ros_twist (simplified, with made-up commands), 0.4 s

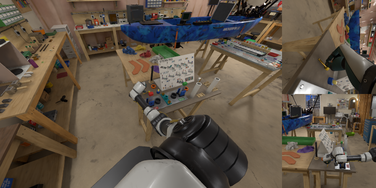R 513 -510 897, -18 -51 -84, 94 -33 0, 0, tips 15 41 124, 16 53 126, 6 43 74, -10 40 66, -21 39 59. Base. Head -41 47. Camera 52 -57 1546, 51 -45 -73, -66 -75 0

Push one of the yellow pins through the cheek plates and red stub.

twist: {linear: {x: 0.000, y: 0.003, z: -0.005}, angular: {x: 0.08, y: -0.02, z: 0.00}}
gripper: {position: 0.000}
thumb: {thumb_x: 0.001, thumb_y: 0.001, thumb_z: 0.002}
index: {index_x: 0.001, index_y: 0.000, index_z: 0.002}
middle: {middle_x: 0.000, middle_y: 0.000, middle_z: -0.009}
ring: {ring_x: 0.000, ring_y: 0.000, ring_z: -0.009}
little: {little_x: 0.002, little_y: 0.000, little_z: -0.009}
cmd_vel: {linear: {x: 0.000, y: 0.000}, angular: {z: 0.000}}
head: {pan: 0.00, tilt: 0.00}
